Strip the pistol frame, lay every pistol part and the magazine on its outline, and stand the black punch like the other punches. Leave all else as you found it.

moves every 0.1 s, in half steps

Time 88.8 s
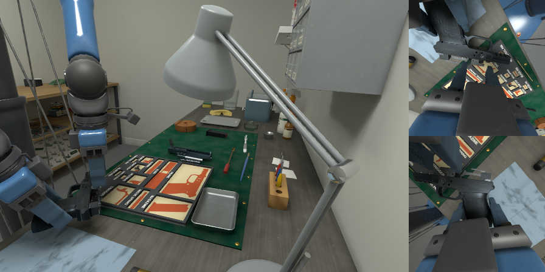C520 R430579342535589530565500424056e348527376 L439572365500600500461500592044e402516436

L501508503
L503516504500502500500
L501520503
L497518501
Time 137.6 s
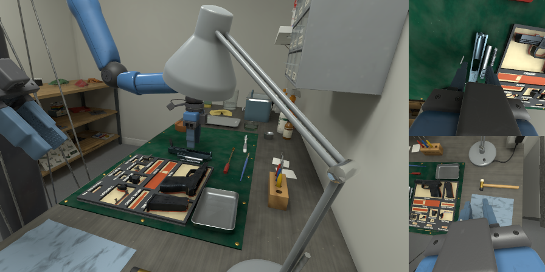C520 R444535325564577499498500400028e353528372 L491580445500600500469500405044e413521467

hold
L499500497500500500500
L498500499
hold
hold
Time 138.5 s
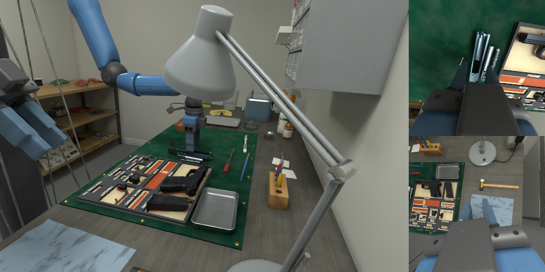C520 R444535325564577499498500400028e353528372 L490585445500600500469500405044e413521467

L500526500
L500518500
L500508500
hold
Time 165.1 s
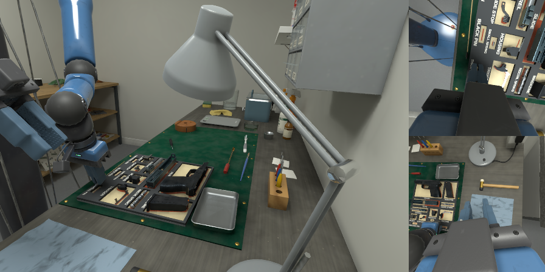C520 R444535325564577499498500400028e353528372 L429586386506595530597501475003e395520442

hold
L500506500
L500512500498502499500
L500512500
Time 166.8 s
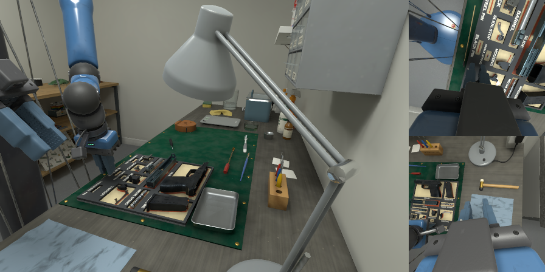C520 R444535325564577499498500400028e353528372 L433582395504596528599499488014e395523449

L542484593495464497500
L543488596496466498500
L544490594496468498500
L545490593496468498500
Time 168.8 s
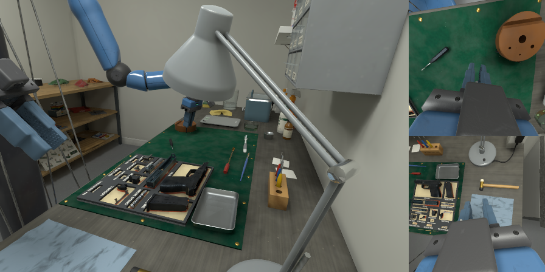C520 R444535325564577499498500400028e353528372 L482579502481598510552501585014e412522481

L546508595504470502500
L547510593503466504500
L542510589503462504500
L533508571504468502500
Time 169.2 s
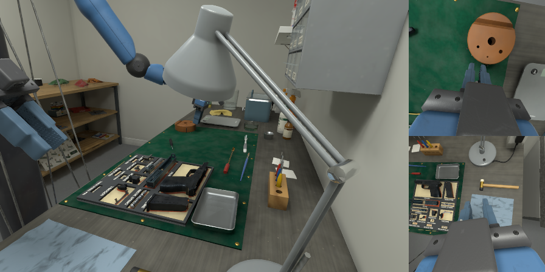C520 R444535325564577499498500400028e353528372 L491581522476597506528501596014e429513491

L524506550504478502500
L514502525
hold
L498498499501500498500
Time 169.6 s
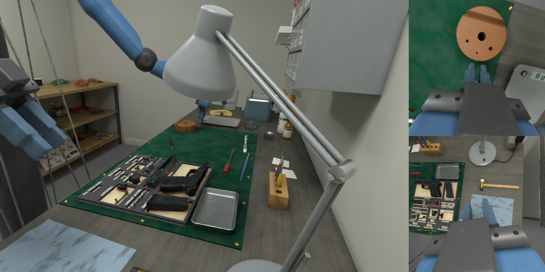C520 R444535325564577499498500400028e353528372 L493582527475597505521500598014e435507496

hold
hold
hold
L500518500
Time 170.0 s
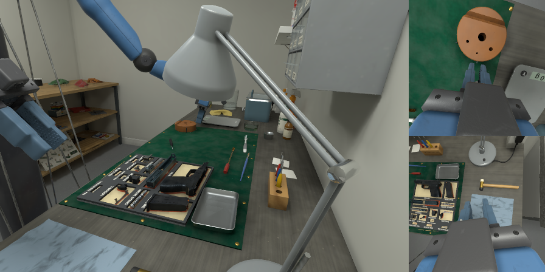C520 R444535325564577499498500400028e353528372 L493582527475597506521500598014e435508496

L498534499499500502500
L498534499
L500526500
L500514500
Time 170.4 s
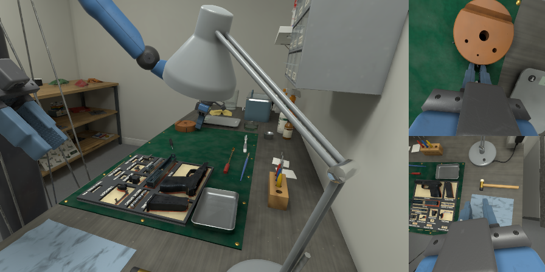C520 R444535325564577499498500400028e353528372 L493589526474596505521500598014e438505497

hold
hold
L500500500500500500486
L500500500
hold
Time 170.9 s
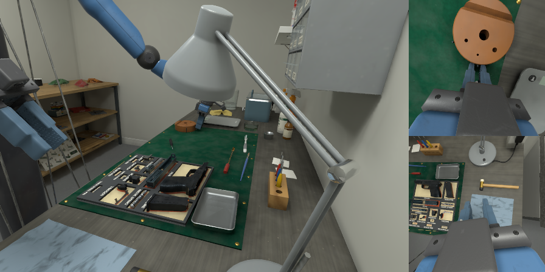C520 R444535325564577499498500400028e353528372 L493589527474597505521500598014e438505497

hold
hold
hold
hold
hold
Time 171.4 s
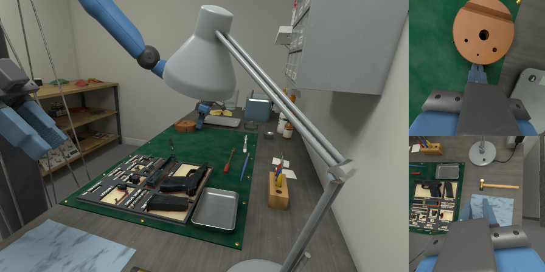C520 R444535325564577499498500400028e353528372 L493589526474597505521500598002e438505497

L503482499
L503466495498500499500
L494462477492510494500
L480464456483524489500
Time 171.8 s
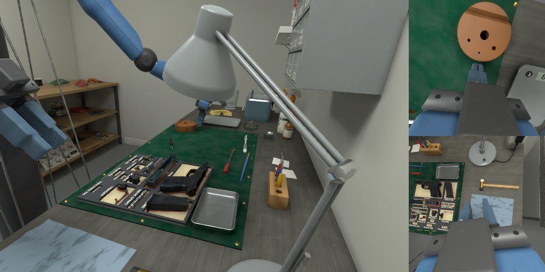C520 R444535325564577499498500400028e353528372 L493583524477597503524502597002e434509495

L467466434474534485500
L459466418468540484500
L453472411468540484500
L452478406471538483500
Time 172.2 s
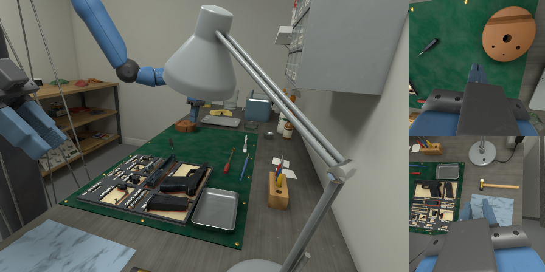C520 R444535325564577499498500400028e353528372 L485576508488599488551517584002e417520488

L452484406471536483500
L449488407472534485500
L449492407472534485500
L450494405472534485500
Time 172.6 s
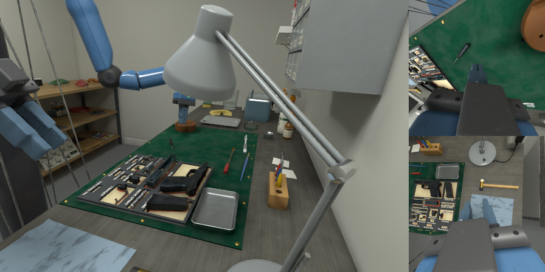C520 R444535325564577499498500400028e353528372 L474573487495595470574524563002e401525482

L447498406473534486500
L447500406474532485500
L449504407472532484500
L448508408472534485500
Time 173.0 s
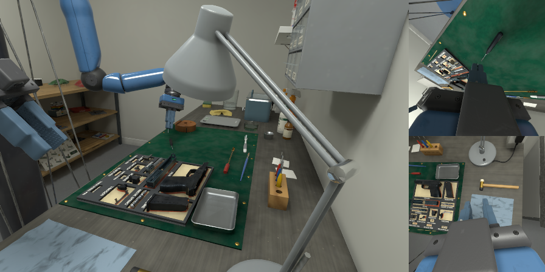C520 R444535325564577499498500400028e353528372 L462573466496588453589524538002e387527477

L448510408472534485500
L446514407472534484500
L447520410471534483500
L448526413471536483500
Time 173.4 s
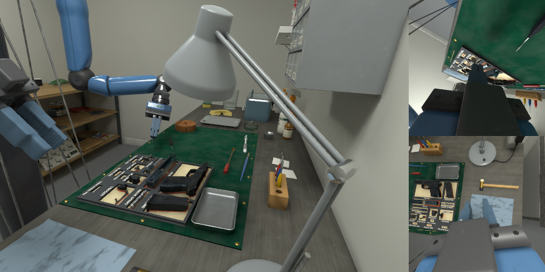C520 R444535325564577499498500400028e353528372 L451576446492578438598517508002e376527475

L450532418471538483500
L455534425471538483500
L465530442475530487500
L475524460480522490500
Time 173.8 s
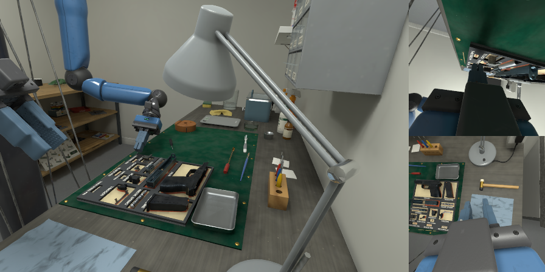C520 R444535325564577499498500400028e353528372 L441583430482565426598504479002e374527476

L486514479489512495500
hold
hold
hold
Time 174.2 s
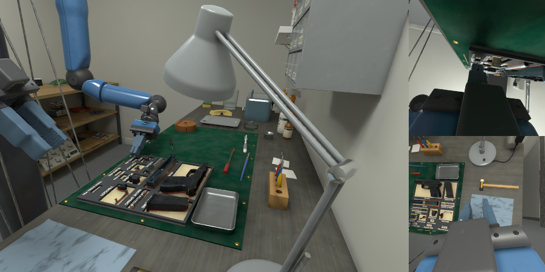C520 R444535325564577499498500400028e353528372 L440585427479562424597500474002e375527476

hold
L500504500
L500510500
L502512501
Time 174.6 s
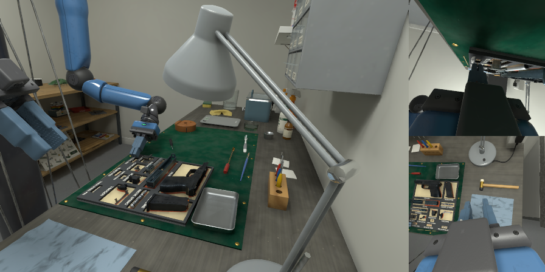C520 R444535325564577499498500400028e353528372 L439586427479562424597500474002e375527476

L502510501500500500510
L500504500500500500508
hold
hold
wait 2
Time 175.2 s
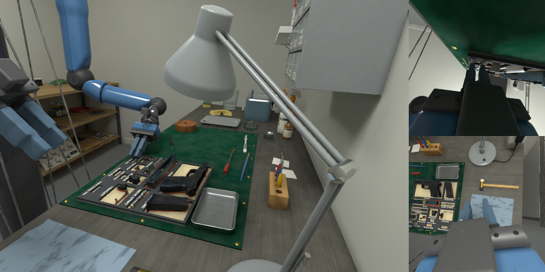C520 R444535325564577499498500400028e353528372 L440587427479562424597500474012e375527476

L500500500
hold
hold
hold
hold
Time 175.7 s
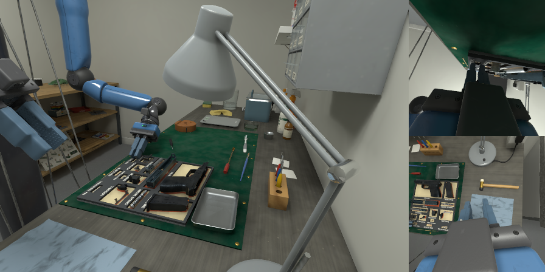C520 R444535325564577499498500400028e353528372 L440587427479562424597500474009e375527476

L500484500
L502468505503500499504
L512470524519498498500
L521482547535494498500
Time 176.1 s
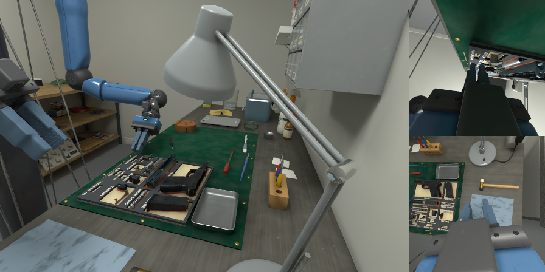C520 R444535325564577499498500400028e353528372 L442582431481569431597502475009e374527476

L532488568547490497500
L539492585554490496500
L546494595555490497500
L547494601555490497500
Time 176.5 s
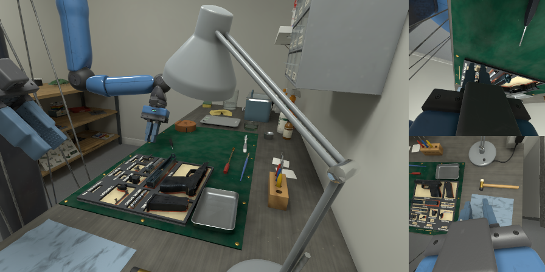C520 R444535325564577499498500400028e353528372 L450580450487592462599508485013e377528476

L548496603553490498500
L549498602551492497500
L546500602551492497500
L546500602551492497500
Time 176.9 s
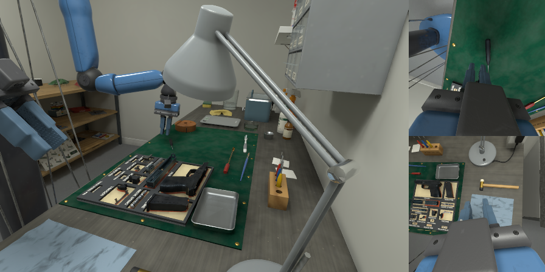C520 R444535325564577499498500400028e353528372 L461580473491600499599509496013e385528476

L548502603551492497500
L548504603554490496500
L546504602555490497500
L545506601555492497500
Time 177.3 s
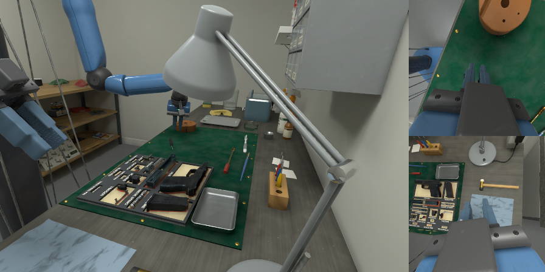C520 R444535325564577499498500400028e353528372 L471580496491592537600507507013e395527476

L542508593555492497500
L536508584554492496500
L528506564545494496500
L519504541533496497500
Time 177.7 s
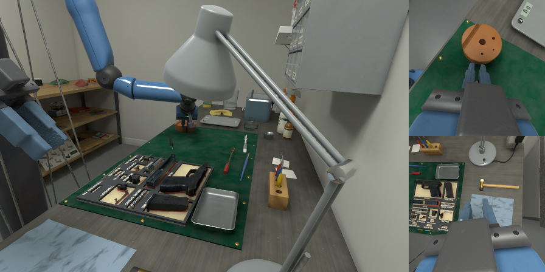C520 R444535325564577499498500400028e353528372 L478582512490574567599501514013e404525475

L511502519516498499500
L502502505504500500500
hold
L498500499
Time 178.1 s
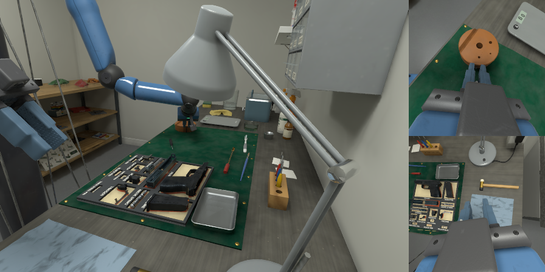C520 R444535325564577499498500400028e353528372 L479582514489571570599500515013e407524475

hold
hold
L500518500
L501536498
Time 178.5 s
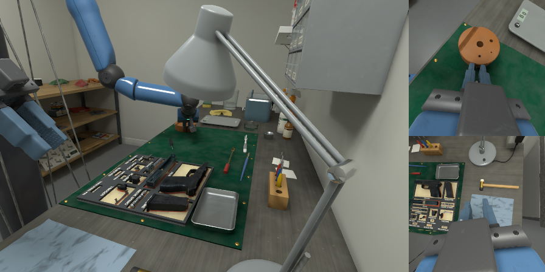C520 R444535325564577499498500400028e353528372 L478585514489571570599500515013e407524475

L501534498
L500526500
L498514499
L498504499
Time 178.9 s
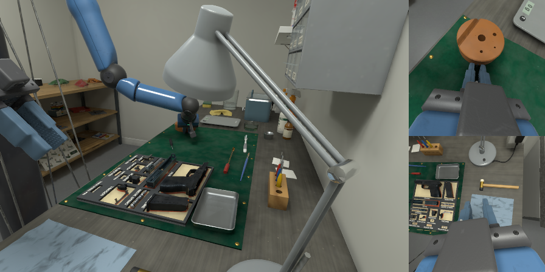C520 R444535325564577499498500400028e353528372 L479590513489571570599500515013e409523475

hold
L499500502500500500487
hold
hold
hold
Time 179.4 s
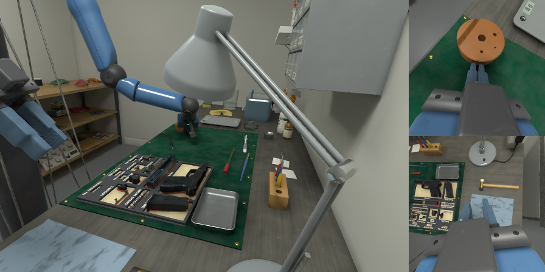C520 R444535325564577499498500400028e353528372 L479590514489571570599500515003e409523475

hold
hold
hold
hold
L500482496
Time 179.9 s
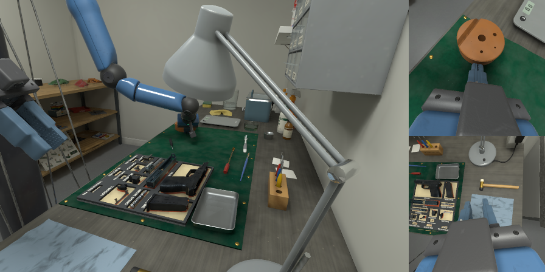C520 R444535325564577499498500400028e353528372 L479590514489571570599500515002e409523475

L499466488498500499500
L490464470491502500500
L479468449481506502500
L469468428474508502500
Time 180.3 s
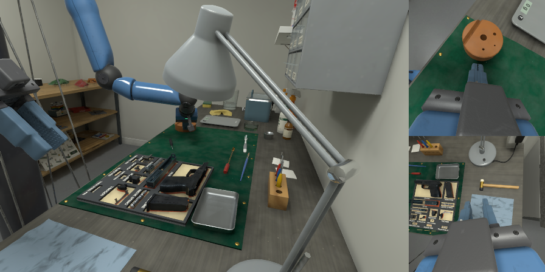C520 R444535325564577499498500400028e353528372 L477583507491576565599501512002e403525474

L463472414469510504500
L461478406467510503500
L459482405470508502500
L459488405471508503500
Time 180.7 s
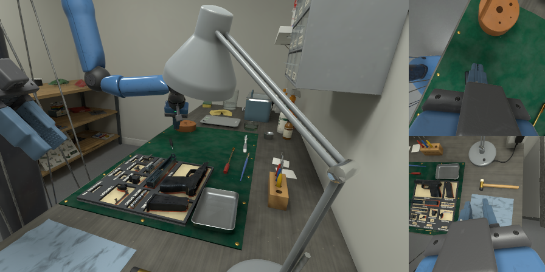C520 R444535325564577499498500400028e353528372 L468577487494589546600504504002e393527474

L460492403471508503500
L459494400471508503500
L458496402471508503500
L458500402472506502500
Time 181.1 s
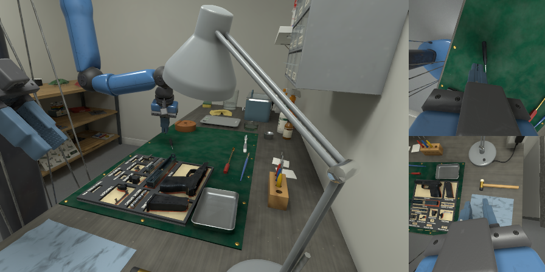C520 R444535325564577499498500400028e353528372 L459575465495596527600506496002e387527474

L459502400472506502500
L457506399471508503500
L457508399471508503500
L459510400472508502500
